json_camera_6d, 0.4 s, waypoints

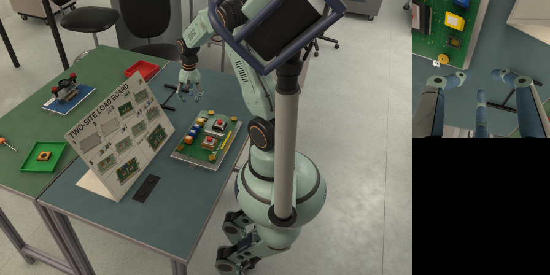R -70 -179 1479, 0 73 68, -84 -37 40, 43, tips 0 -29 147, 26 15 147, -25 15 146. Base. Camera 987, 1 -73 -68
{"arm": {"position": [-0.070, -0.179, 1.479], "rotation": [-0.542, 0.573, -0.614, -0.840, -0.368, 0.398], "gripper": 0.043, "thumb": [0.000, -0.029, 0.147], "index": [0.026, 0.015, 0.147], "middle": [-0.025, 0.015, 0.146]}, "base": [0.000, 0.000, 0.000]}

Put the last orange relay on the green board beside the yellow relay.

{"arm": {"position": [-0.110, -0.206, 1.510], "rotation": [-0.961, 0.188, -0.202, -0.276, -0.654, 0.704], "gripper": 0.043, "thumb": [0.000, -0.029, 0.146], "index": [0.026, 0.015, 0.147], "middle": [-0.025, 0.015, 0.147]}, "base": [0.000, 0.000, 0.000]}
